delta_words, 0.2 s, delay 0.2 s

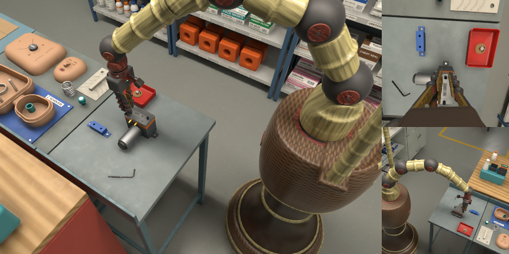R -244 902 750, 0 100 0, 46 0 89, 16. Base. Camera 1017, 0 81 58, 100 1 0

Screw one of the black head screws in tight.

R down 1 near 5 ccw 54 B500500500
